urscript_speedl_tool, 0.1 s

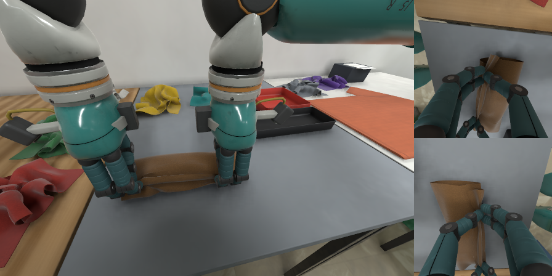R 32 214 170, 0 100 -1, 19 -1 -98, 0, tips 0 -8 146, 12 4 147, -12 4 147. L -127 206 147, 1 100 -1, -24 1 97, 0, tips 0 9 145, 12 -4 146, -12 -4 147. Base. Head -12 38. Camera 248, 0 61 79, 100 0 0

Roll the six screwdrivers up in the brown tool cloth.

speedl(in_tool([-0.004, 0.024, 0.001, 0.00, 0.00, 0.00]), a=5) # right
rq_move(255) # right
set_thumb([0.000, 0.000, 0.000]) # right
set_index([0.000, 0.000, 0.000]) # right
set_middle([0.000, 0.000, 0.000]) # right
speedl(in_tool([-0.011, -0.019, 0.012, 0.00, 0.00, 0.00]), a=5) # left
rq_move(255) # left
set_thumb([0.000, 0.000, 0.000]) # left
set_index([0.000, 0.000, 0.000]) # left
set_middle([0.000, 0.000, 0.000]) # left
set_base([0.000, 0.000, 0.00])
set_head([0.00, 0.00])
